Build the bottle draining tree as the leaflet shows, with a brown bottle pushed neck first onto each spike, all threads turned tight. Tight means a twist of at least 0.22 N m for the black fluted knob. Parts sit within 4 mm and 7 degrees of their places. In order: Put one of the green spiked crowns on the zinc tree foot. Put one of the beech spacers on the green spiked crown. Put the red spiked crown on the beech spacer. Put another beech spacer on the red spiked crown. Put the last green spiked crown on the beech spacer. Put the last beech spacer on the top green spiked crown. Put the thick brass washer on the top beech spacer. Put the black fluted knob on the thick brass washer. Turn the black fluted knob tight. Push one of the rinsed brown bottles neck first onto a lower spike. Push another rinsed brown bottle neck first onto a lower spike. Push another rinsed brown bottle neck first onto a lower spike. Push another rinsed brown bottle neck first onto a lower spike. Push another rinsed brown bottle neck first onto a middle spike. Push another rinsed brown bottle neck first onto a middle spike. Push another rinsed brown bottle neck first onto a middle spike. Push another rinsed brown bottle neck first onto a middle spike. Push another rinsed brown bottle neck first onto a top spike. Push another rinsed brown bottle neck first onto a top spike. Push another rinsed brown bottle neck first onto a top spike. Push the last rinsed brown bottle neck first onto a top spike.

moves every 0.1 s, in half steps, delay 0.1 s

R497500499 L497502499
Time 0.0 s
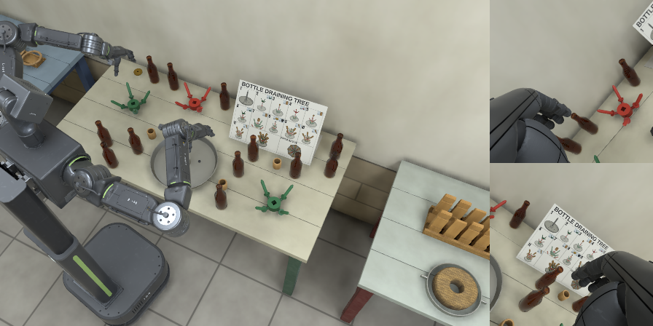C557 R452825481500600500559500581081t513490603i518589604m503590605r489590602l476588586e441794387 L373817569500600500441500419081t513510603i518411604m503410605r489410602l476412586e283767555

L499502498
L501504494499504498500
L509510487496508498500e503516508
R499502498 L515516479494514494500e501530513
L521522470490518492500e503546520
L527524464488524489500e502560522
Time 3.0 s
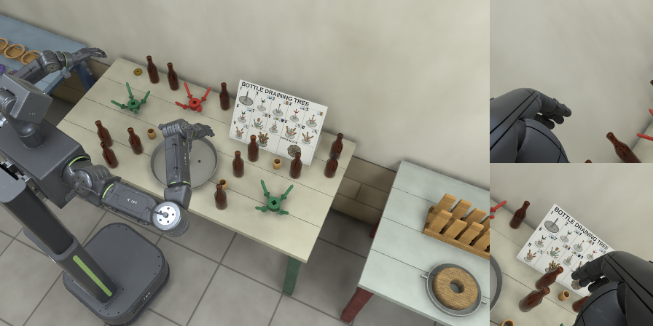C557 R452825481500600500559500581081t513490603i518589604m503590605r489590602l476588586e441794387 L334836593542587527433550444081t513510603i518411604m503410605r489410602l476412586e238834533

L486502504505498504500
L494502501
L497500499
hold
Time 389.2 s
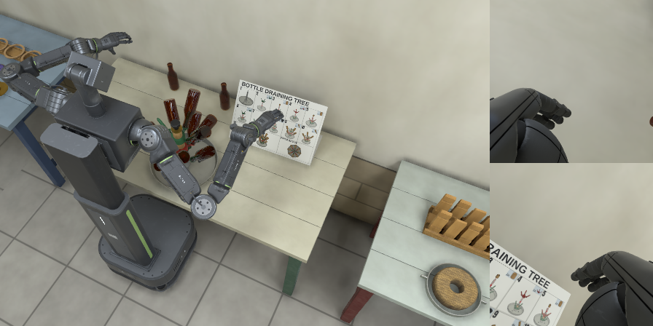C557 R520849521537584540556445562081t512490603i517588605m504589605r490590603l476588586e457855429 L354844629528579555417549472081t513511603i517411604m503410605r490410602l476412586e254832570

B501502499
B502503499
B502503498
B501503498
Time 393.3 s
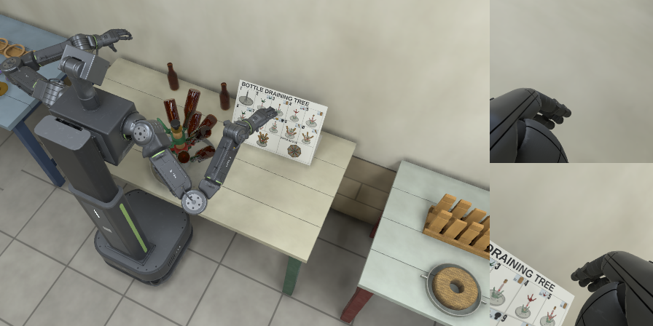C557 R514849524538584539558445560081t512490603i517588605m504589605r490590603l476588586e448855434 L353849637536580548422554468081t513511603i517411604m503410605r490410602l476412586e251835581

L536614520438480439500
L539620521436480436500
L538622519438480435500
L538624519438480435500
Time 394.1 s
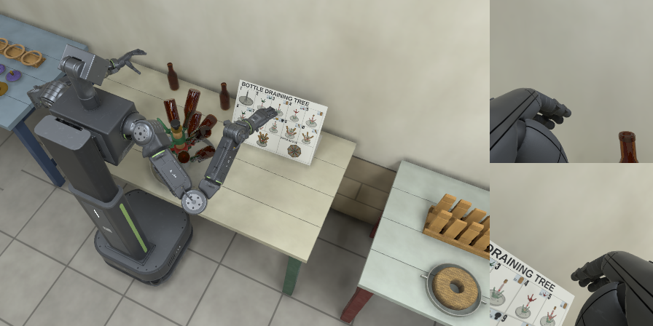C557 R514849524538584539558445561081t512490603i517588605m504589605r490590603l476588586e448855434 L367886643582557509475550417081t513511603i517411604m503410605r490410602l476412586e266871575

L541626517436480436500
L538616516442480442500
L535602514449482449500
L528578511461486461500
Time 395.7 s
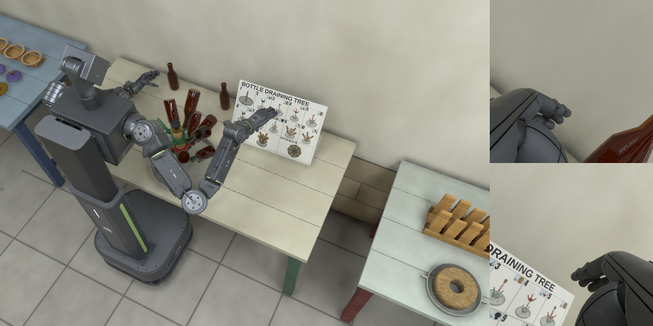C557 R514849524538584539558445561081t512490603i517588605m504589605r490590603l476588586e448855434 L379916647599507507507500400081t513511603i517411604m503410605r490410602l476412586e288882577

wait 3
L527504502t500490501i500505501m500505500r500505500l500504502
L555506505i500510501m500511500r500511500l500507504
L582508507i500506501m500505500
L590508508i500504500m500505500r500504500l500501501
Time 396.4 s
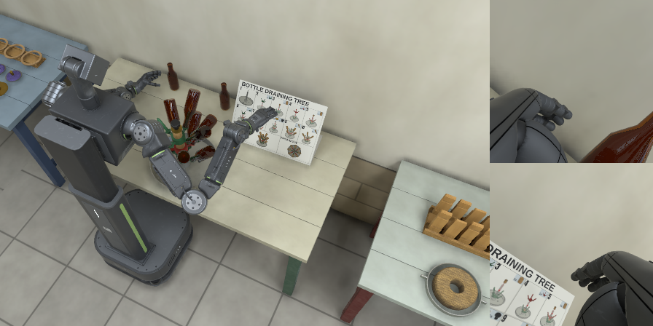C557 R514849524538584539558445560081t512490603i517588605m504589605r490590603l476588586e448855434 L382916648600507507507500400076t513504604i517416605m503415605r490415603l476416588e291883578

L584506506t500495501m500501500r500501500l500502501
L569506504t500491501i500504500m500503500
L548506501t499500500i501501500
L529504501r500501500
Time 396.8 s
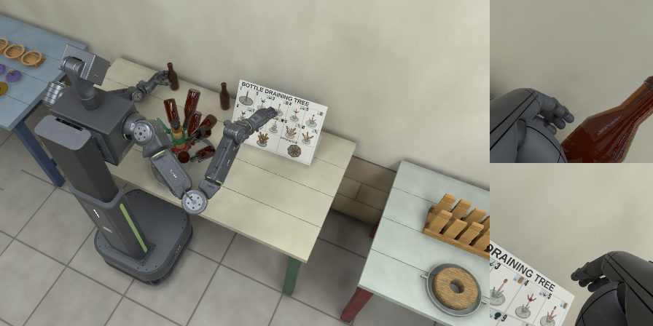C557 R514849524538584539558445561081t512490603i517588605m504589605r490590603l476588586e448855434 L396917649600507507507500400065t513498605i517421606m503419605r490420602l477419590e304885579

hold
hold
Lt500501500
hold
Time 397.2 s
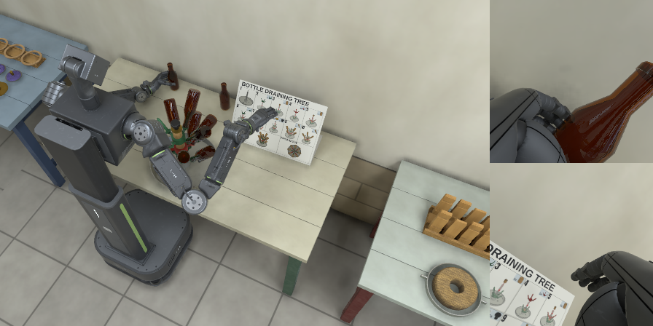C557 R514849524538584539558445561081t512490603i517588605m504589605r490590603l476588586e448855434 L400917649599507507507500400067t512500604i518421606m503420605r490421602l476420590e307885579

hold
L500502500t500495500i500503500m500504500r500503500l500503501
L503502501t500490500i500508500m500510500r500509500l500509502
Lt500488500i500511500m500512500r500511500l500511502
Lt500488500i500511500m500512500r500511500l500512501
Lt500501500i500511500m500512500r500512500l500511500
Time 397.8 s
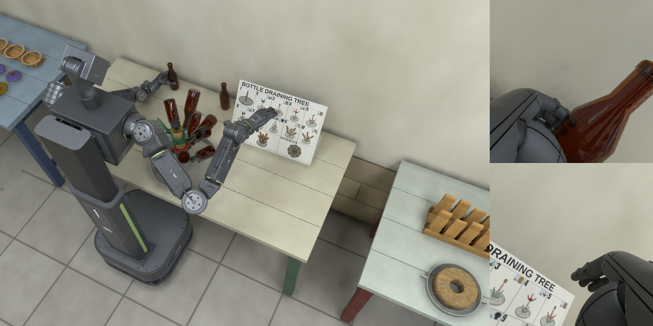C557 R514849524538584539558445561081t512490603i517588605m504589605r490590603l476588586e448855434 L400917649599507507507500400049t512492604i518430606m503430605r490430602l477430592e308885579

Lt500496500i500501500m500501500r500501500l500503500
Lt501480497i499505499m500501499r500502499l500499500
Lt503463491i499511497m500501498r500502499
Lt503463489i499516496m501506498l501500500
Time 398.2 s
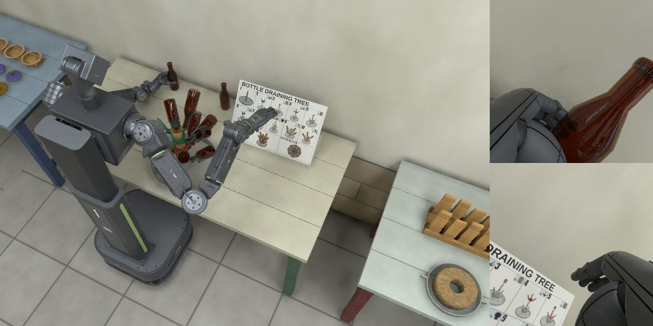C557 R514849524538584539558445561081t512490603i517588605m504589605r490590603l476588586e448855434 L400917649599507507507500400042t513489605i518434605m503434605r489433602l476433592e308885580

Lt502465488i500521495m501512497
Lt501467489i500522495m501513498r501506499
Lt500467489l500502500
L497500499
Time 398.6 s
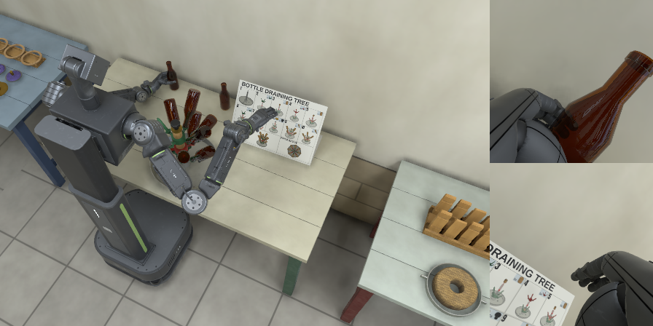C557 R514849524538584539558445561081t512490603i517588605m504589605r490590603l476588586e448855434 L400917649599507507507500400039t515486604i518434605m504434605r490433602l477433592e308885579

L499484498m500511497
L499462498
L497436492510502501500
L491416482522504505500
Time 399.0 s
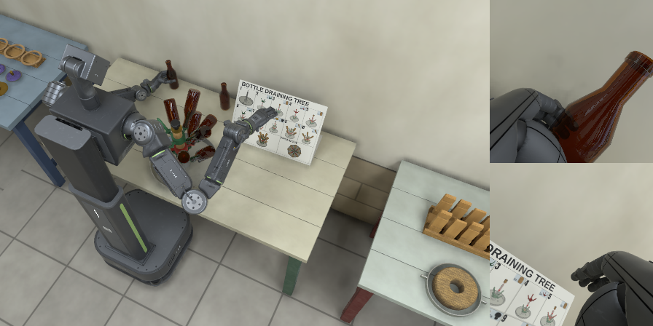C557 R514849524538584539558445561081t512490603i517588605m504589605r490590603l476588586e448855434 L401914649599507507507500400039t514486604i518435605m503435605r490433602l477433592e307885579

L486412466540506508500t499466488l501503500
L480420453557508512500
L478428438572510514500
L479428426584512513500
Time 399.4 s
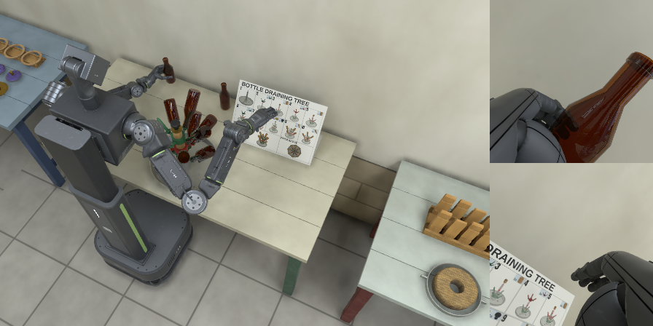C557 R514849524538584539558445561081t512490603i517588605m504589605r490590603l476588586e448855434 L398900644599512506503523403039t513487604i518436605m503435605r490433602l477433592e300888574

L482426415591510514500
L484424406596510511500
L485420401600508508500
L487420397600506506500
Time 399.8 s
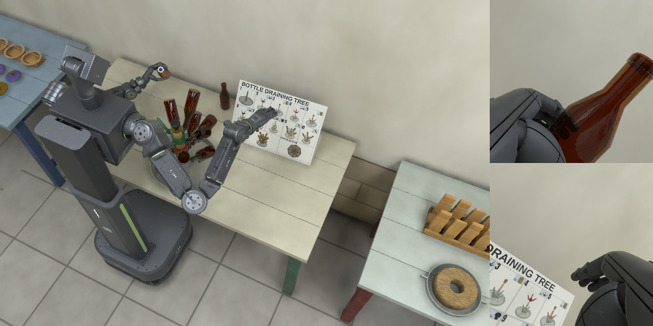C557 R514849524538584539558445561081t512490603i517588605m504589605r490590603l476588586e448855434 L395888630598517509495568427039t512487604i518436605m503435605r490433602l477433592e291887571

L490418393598504502500i499519496
L489416389598502498500
L490416386597500493500
L489416384600500490500
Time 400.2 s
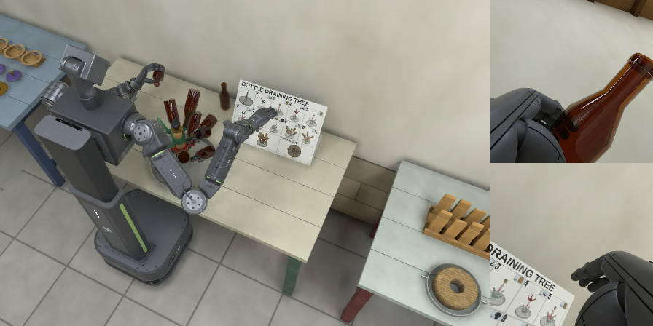C557 R514849524538584539558445561081t512490603i517588605m504589605r490590603l476588586e448855434 L393874613598512516492596474039t512487604i517436605m503435605r490433602l477433592e284886569

L489418382599498485500
L488418380599498481500
L489422377596498476500
L486424376595500471500e495490515
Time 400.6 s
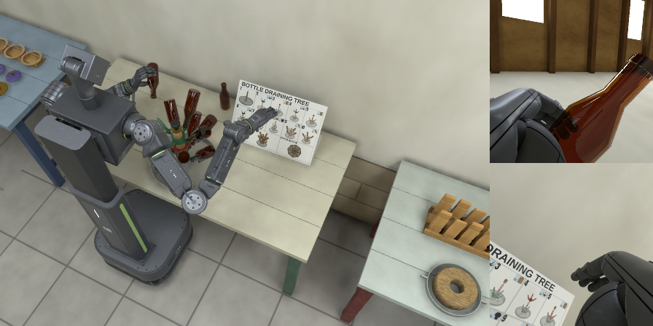C557 R514849524538584539558445561081t512490603i517588605m504589605r490590603l476588586e448855434 L392859594598494520500596529039t513487604i517436605m503435605r490433602l477433592e280885568

L485430377592500466500e502492518
L483432379590502460500e509492522
L482440381587502455500
L483444386585504451500
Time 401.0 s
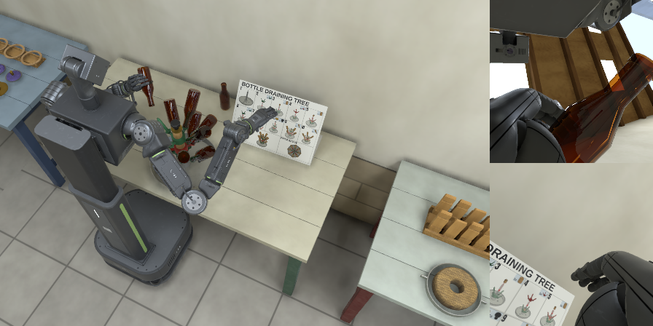C557 R514849524538584539558445561081t512490603i517588605m504589605r490590603l476588586e448855434 L389846574594467511515567573039t513487604i517436605m503435605r490433602l477433592e280884570

L484452395580506450500
L487460407572508450500
L493476424558508457500
L501494441544508468500
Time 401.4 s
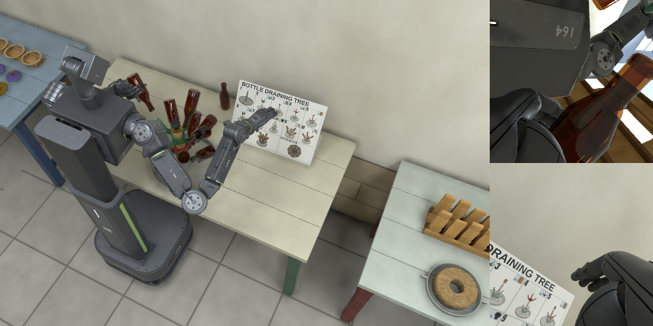C557 R514849524538584539558445560081t512490603i517588605m504589605r490590603l476588586e448855434 L386837557580441489529523593039t513487604i517436605m503435605r490433602l477433592e285884573

L508510457528506480500
L512522471515504490500
L513520483507502496500
L506514491
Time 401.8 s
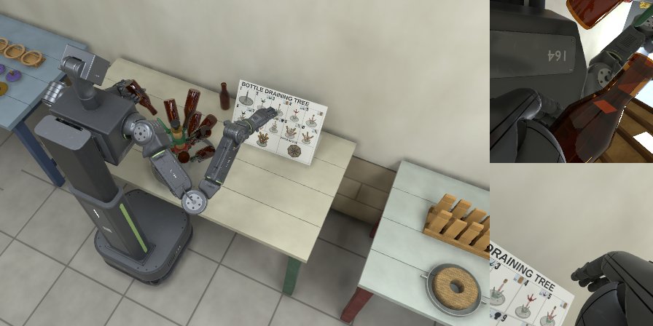C557 R514849524538584539558445560081t512490603i517588605m504589605r490590603l476588586e448855434 L387838549573435478533504594039t513487604i517436605m503435605r490433602l477433592e291885574

hold
hold
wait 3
L498500497497502499500
L499498494494504499500
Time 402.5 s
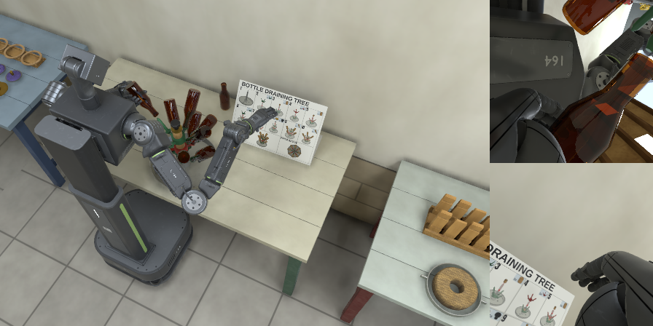C557 R514849524538584539558445560081t512490603i517588605m504589605r490590603l476588586e448855434 L388839549572435477533504594039t513487604i517436605m503435605r490433602l477433592e292886574

L499500491494504499500
L502506492494502499500
L503510493
L506512494
